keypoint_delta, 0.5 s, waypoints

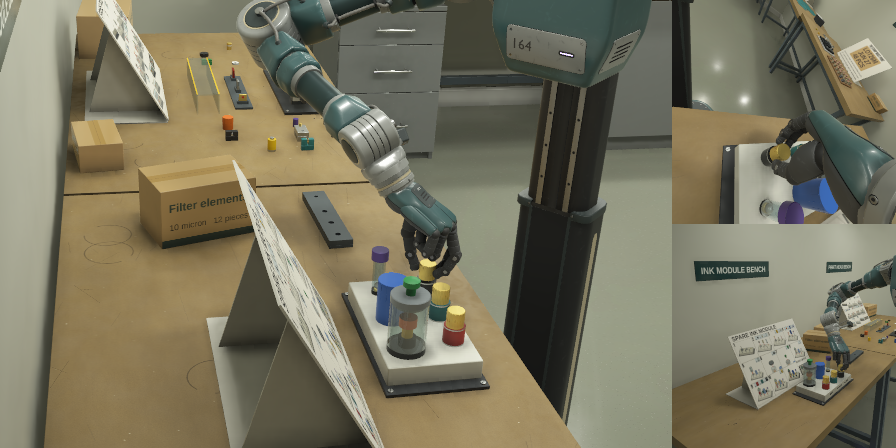R 174 715 1372, -1 100 0, 93 1 -36, 23, tips 15 29 124, 24 66 125, 6 67 126, -10 43 56, -22 42 51. Base. Camera 803, 2 43 90, 100 -5 0

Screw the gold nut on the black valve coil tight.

R501500499506500449495501546t501499500i500502500m500502500r500498504l500498503 B500500500
